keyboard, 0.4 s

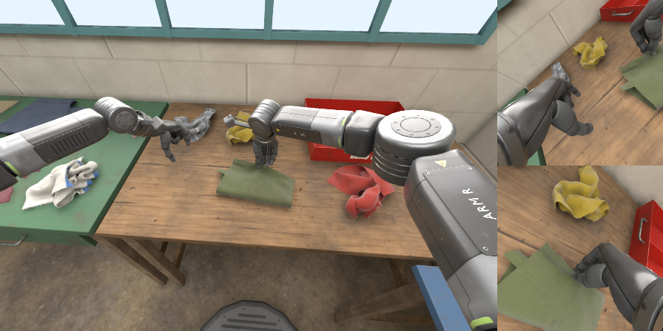R 35 532 474, -7 94 -32, 19 33 92, 0, tips 14 41 125, 21 51 126, 4 50 126, -13 47 121, -27 49 109. L -225 473 485, 16 98 -7, -39 0 -92, 44, tips 15 -6 125, 15 -88 126, 6 -44 75, -10 -40 66, -21 -39 60. Base. Head 4 46. Camera 1377, 0 75 66, 100 0 0

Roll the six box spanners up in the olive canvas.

R> f2 L> z2
